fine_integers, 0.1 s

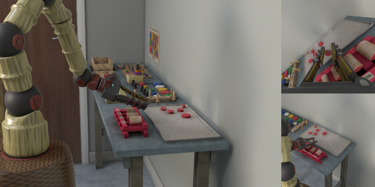R 548 60 99, 83 -39 -40, -56 -65 -52, 22. Base. Camera -275 -1408 600, 47 84 -27, 88 -48 1
54824,6006,9904,-22127,12766,-16720,2239,0,0,0

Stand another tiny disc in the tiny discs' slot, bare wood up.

51976,10786,9927,-24696,6819,-20150,1487,-7,-2,0
